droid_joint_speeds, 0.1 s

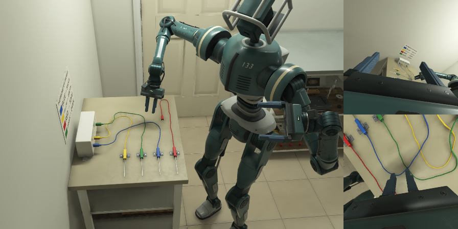R joints 27 88 -55 129 -116 47 11, 353 -312 84, 33 22 -92, 59 -81 2, 26. L joints 3 47 54 128 -68 76 3, 354 337 461, 72 -69 -7, -64 -69 34, 110. Torso joints 488. Base. Camera 1094 806 1144, -48 -61 -63, -80 60 3

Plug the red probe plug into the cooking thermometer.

[-0.32, 0.55, -0.31, 0.23, 0.16, -0.73, -0.92, 0.76, 0.00, 0.00, 0.00, 0.00, 0.00, 0.00, 0.00, 0.00, 0.000, 0.000, 0.000, 0.00]
